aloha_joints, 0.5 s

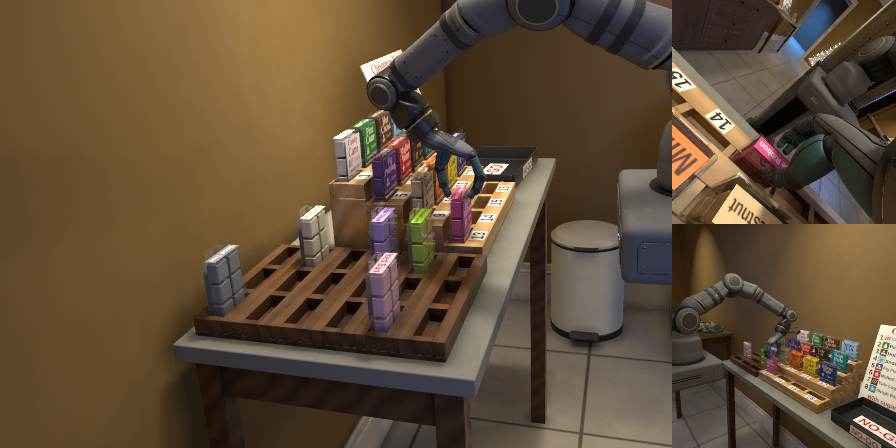R joints -14 53 -33 78 17 93 159, 433 -80 900, -2 0 -100, -100 2 2, 30, tips 12 19 104, 18 61 105, 4 61 105. Torso joints 572. Base. Camera 208 1090 1259, 35 -88 -32, -94 -34 -10
[-0.238, 0.931, -0.583, 1.362, 0.288, 1.628, 2.783, 0.37, 0.012, 0.019, 0.104, 0.018, 0.061, 0.105, 0.004, 0.061, 0.105, 0.572, 0.000, 0.000, 0.000]

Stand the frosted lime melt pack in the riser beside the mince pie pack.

[-0.383, 0.744, -0.591, 1.432, 0.016, 1.621, 2.510, 0.41, 0.012, 0.017, 0.104, 0.018, 0.062, 0.105, 0.004, 0.062, 0.105, 0.572, 0.000, 0.000, 0.000]
